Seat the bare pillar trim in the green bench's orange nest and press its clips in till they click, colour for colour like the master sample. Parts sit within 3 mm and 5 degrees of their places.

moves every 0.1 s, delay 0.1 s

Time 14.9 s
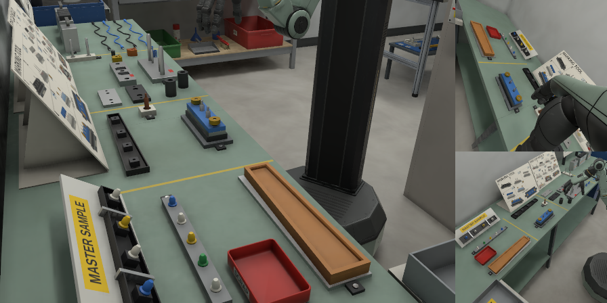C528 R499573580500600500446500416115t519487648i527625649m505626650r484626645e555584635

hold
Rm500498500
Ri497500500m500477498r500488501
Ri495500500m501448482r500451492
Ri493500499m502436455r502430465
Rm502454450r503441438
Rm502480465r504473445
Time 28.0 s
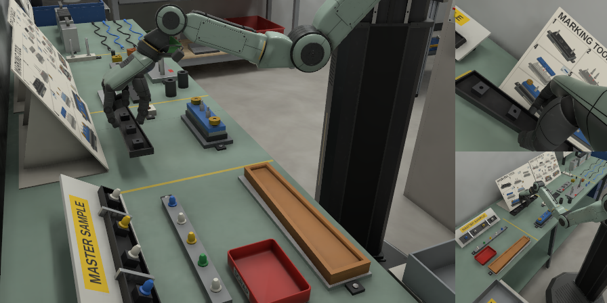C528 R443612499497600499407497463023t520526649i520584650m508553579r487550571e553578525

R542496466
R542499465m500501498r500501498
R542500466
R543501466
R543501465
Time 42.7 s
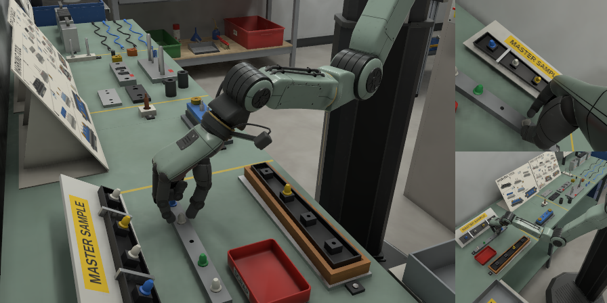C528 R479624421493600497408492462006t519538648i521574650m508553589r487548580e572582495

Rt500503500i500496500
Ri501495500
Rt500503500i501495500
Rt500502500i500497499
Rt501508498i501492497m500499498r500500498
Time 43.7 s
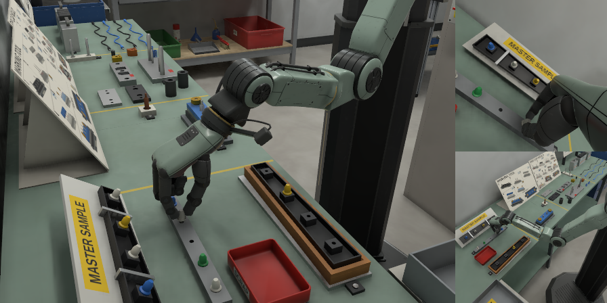C528 R479621421493600497408492462000t519542648i522568650m508553585r487548575e572582494

R519467515m500500496r500501497
R530476525
R538488531m500500496r500501497
R540496533
R541500534m500501497r500501497
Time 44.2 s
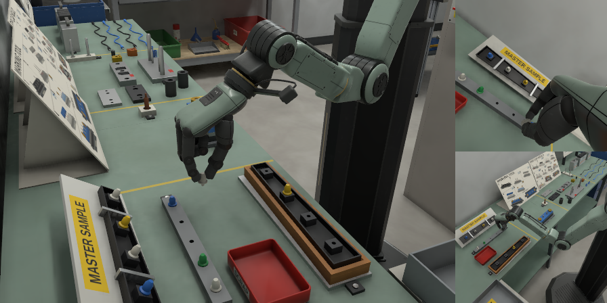C528 R493606433492600497408491462000t520542648i522568650m508553578r487550570e583590504

R541501534
R539502533
R537503531m500500499r500501499
R533505527
R527507522
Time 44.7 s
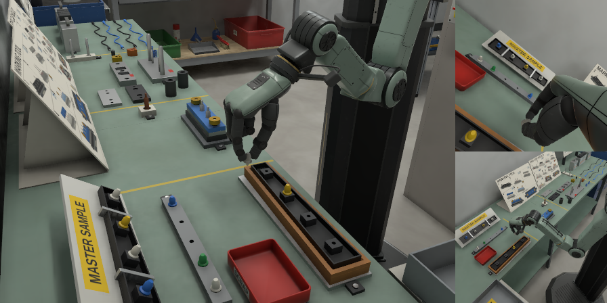C528 R512606449492600497408491462000t520542648i522568650m509554576r487551568e597596516

R518510514
R509512507
R503510502
R501505500
hold
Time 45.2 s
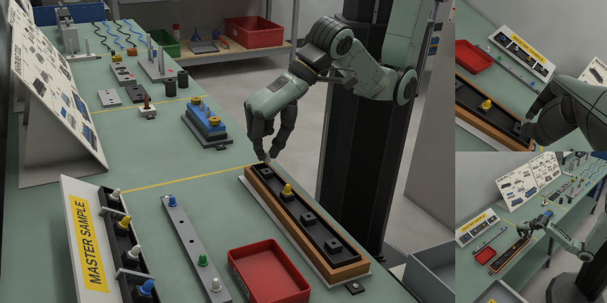C528 R521611456493600497408492462000t520542648i522568650m509554576r487551567e606598524

hold
hold
R500501500
R500504500
R500506501
R500506501
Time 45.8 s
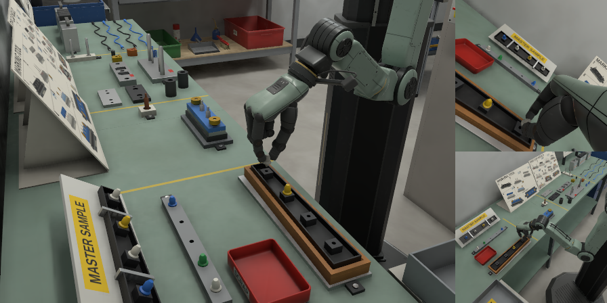C528 R521612456493600497408492462000t520542648i522568650m509554576r487551567e606598525

R500505500
R501505500
R501506500
R500506500
R500505500
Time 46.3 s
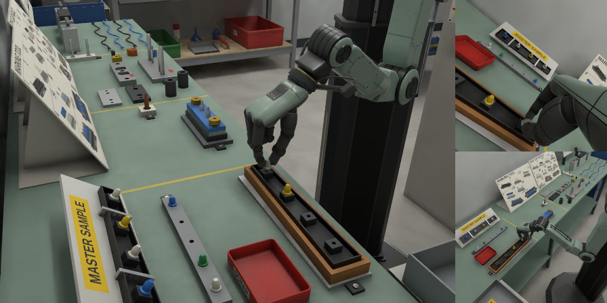C528 R521616456493600497408493462000t520542648i522568650m509554576r487551567e608598526

R500505500
R500506500
R500507500
R500509500
R500511500
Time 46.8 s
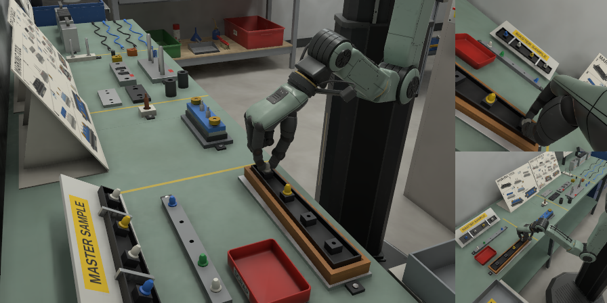C528 R521617456492600497408492462000t520542648i522568650m509554576r487551567e608598526

R499500499500500500500
R500499500
hold
hold
R500501500
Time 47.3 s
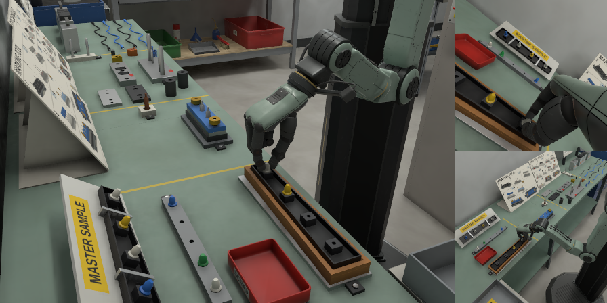C528 R521617456492600497408492462000t520542648i522568650m509554576r487551567e609599527

hold
R500501500t501510497i502490497
R500500500t500503499i500497499
R500500500501500499500t500499500i500501500
R500500500
Rt500499500
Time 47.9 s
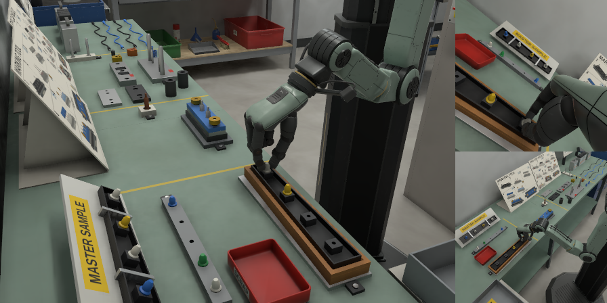C528 R521617456493600498408493462002t519541648i521570650m509554576r487551567e608598526

Rt500499500i500501500
R500497500t500497500i499503500
R500489500t500495500i499505500
R496480499t500497500m500500501r500499501
R484478493m500499506r500498506
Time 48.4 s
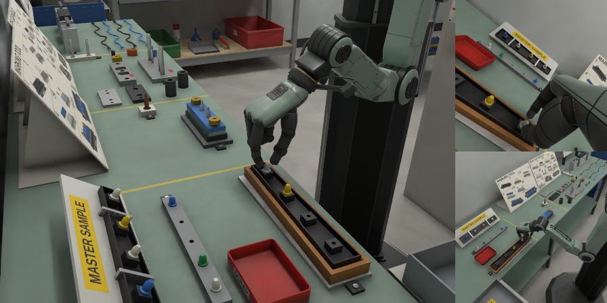C528 R520612456493600497408492462009t519536648i521575650m509554576r487551567e606598524

R470481486m500499505r500497508
R459489481i500501500m499499509r500498508
R453495479m499500505r500500506
R451498479m500501505r500500504
R451499479499501501500m500500503
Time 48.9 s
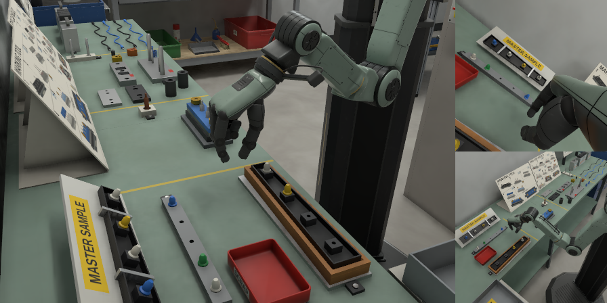C528 R498607446494600498408494462009t519536648i521577650m508553585r487548578e587593510

R452501479m500500503
R453505479m500500502r500500501
R458515481m500500502
R467525486
R482529492
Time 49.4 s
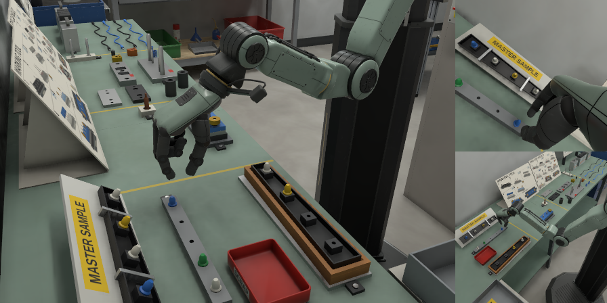C528 R476611436494600498408494462009t519536648i521577650m508553589r487548580e572585501

R495529497
R501524500
R501516500
R500508500
hold
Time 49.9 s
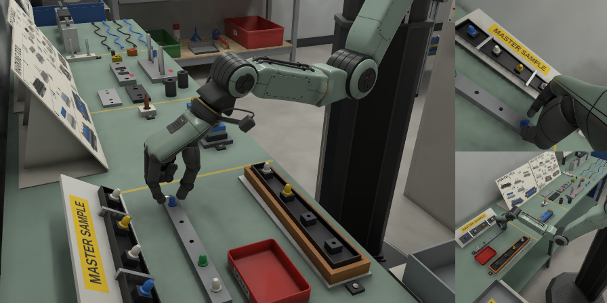C528 R473623435493600497408493462009t519536648i521577650m508552589r487548580e571584501

hold
hold
R501500500i500498500
Rt500504500i500495500
Ri500495500
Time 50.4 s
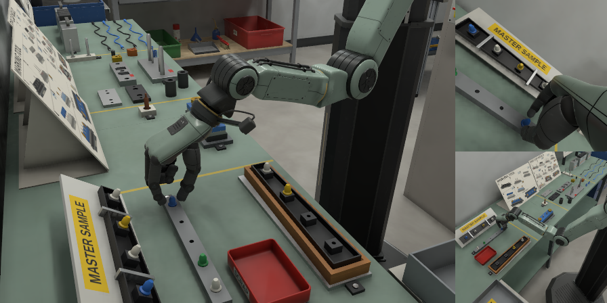C528 R473624435493600497408492463008t519537648i521576650m508552589r487548580e572585501

Ri500494500
Rt500503500i501494500
Rt500503501i501494500
Rt501500500i500498499
Rt501506498i501493497m500500498r500500498
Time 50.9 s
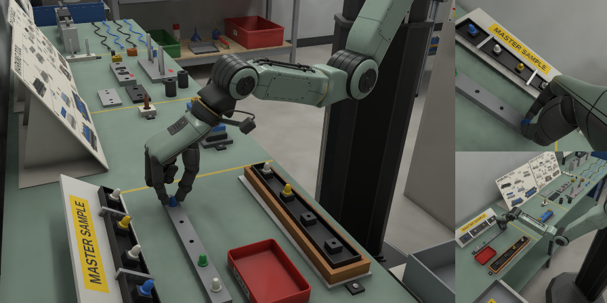C528 R473624435493600497408492463001t519540649i522569651m508552589r487548580e572585501

Rt501512496i502487495m500500496r500500496
Rt501515495i502486495
R501498499m500500496r500500496
R501489499t502515495i503486495m500500496r500500497
R502479499m500500496r500500497
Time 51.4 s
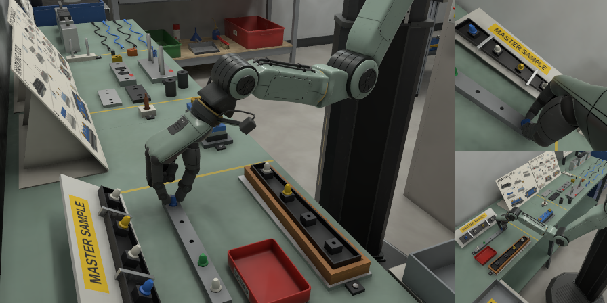C528 R473622435493600497408492463000t519542648i522568650m508553584r487548574e572584501

R508468496m500500496r500501497
R516464492
R529471485i501485495m500500496r500501497
R541482479
R547493477m500501497r500501497
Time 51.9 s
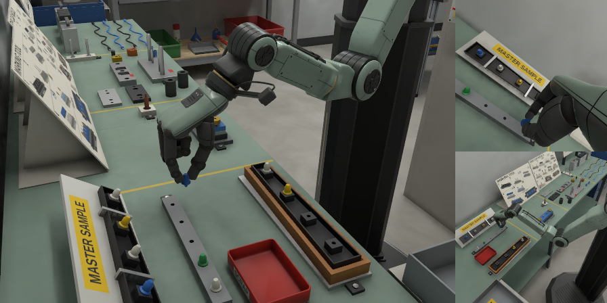C528 R485607429492600497408492463000t519542648i522568650m508553578r487550570e576585498

R548499476
R548500475
R548500475t503514496r500502499
R548500476
R548501476
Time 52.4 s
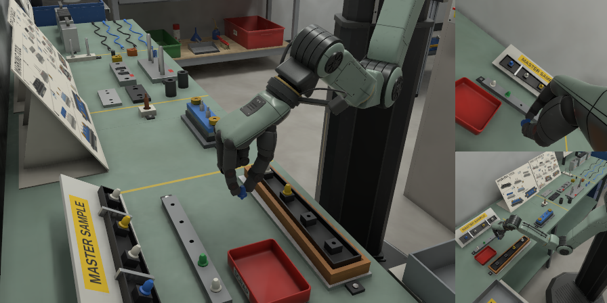C528 R509606416492600497408492463000t519542648i522568650m508554576r487551568e586588496

R548500475
R547500476
R545501477
R542502479
R535505483
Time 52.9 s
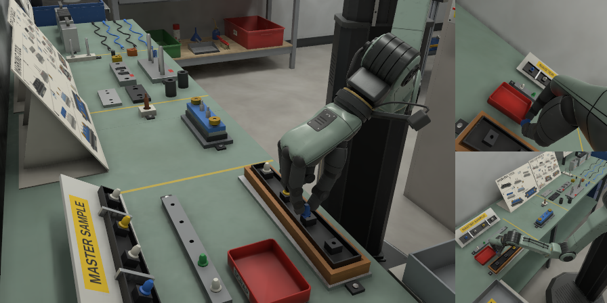C528 R535607403492600497408492463000t519541648i522567650m508554576r487552567e596589492

R526508487
R515511492
R506511497
hold
R500502500
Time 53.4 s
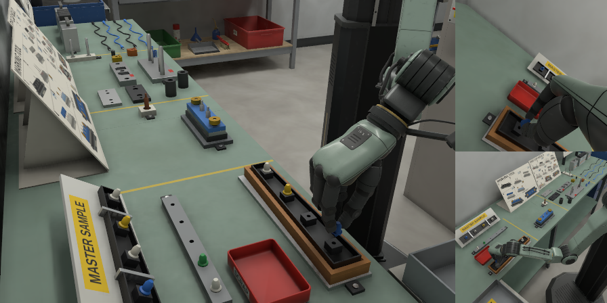C528 R545611398493600497408492463000t519541648i522567650m508554576r487552567e600589491

R500500500
hold
R500500500
R499502500
R499504500
R499505500
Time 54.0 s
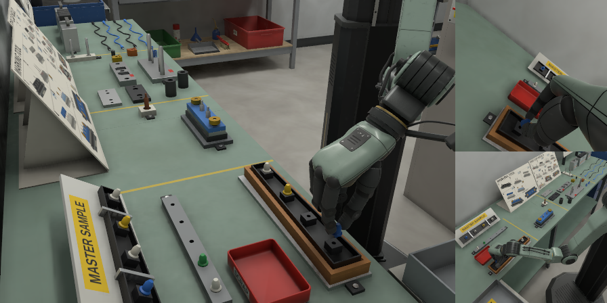C528 R544612398493600497408492463000t519541648i522567650m508554576r487552567e600589491

R500506500
R500506500
R500506500
R500505500
R500505500
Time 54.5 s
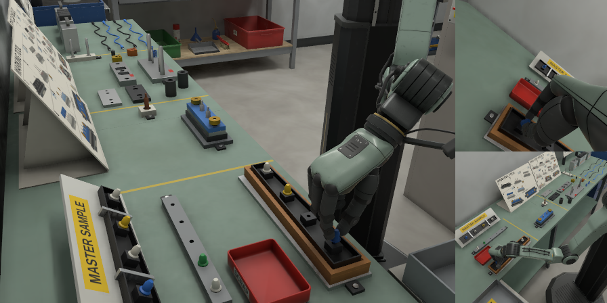C528 R544616398493600497408492462000t519541648i522567650m508554576r487552567e601590492

R500505500
R500505500
R500506500
R500508500
R500510500
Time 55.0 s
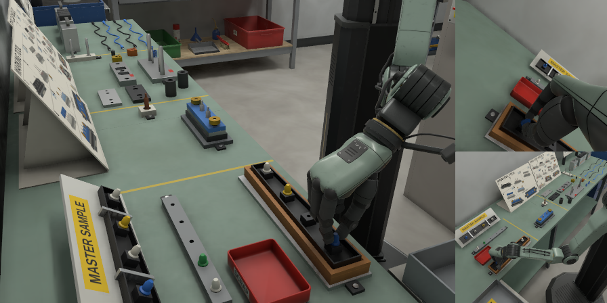C528 R544617398493600497408492463000t519541648i522567650m508554576r487552567e601590492

R500512501
R500501499500500500500
R500500499
R500502499501500500500
hold
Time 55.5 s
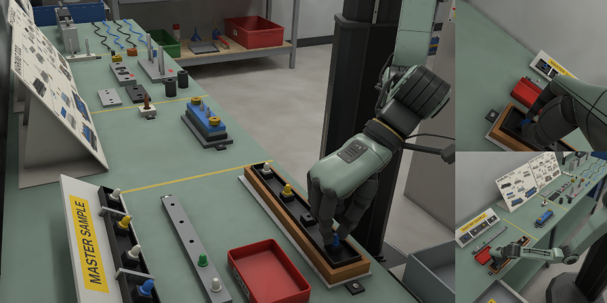C528 R544617398492600496408492463000t519541648i522567650m508554576r487552567e601590493

hold
R500501500
Rt501511497i502489496
R501501501t501504499i501496499
R501500501t500499500i500501500
hold
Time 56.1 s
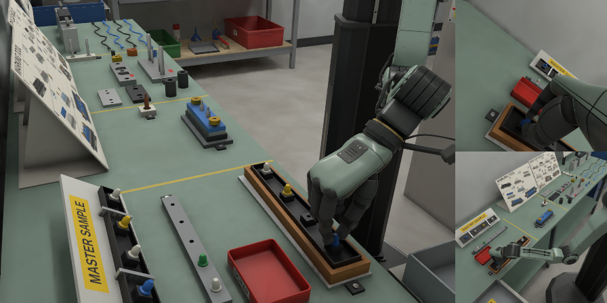C528 R544617398492600497408492463001t519541648i522569651m508554576r487552567e601590493

Rt500499500
Rt500499500i500501500
R500498500t500497500i499503500
R500490500t501494500i499508499m500500502r500498503
R497481499t501495500m500497505r500497507
R485478494t500498500i499504500m500499508r500497508
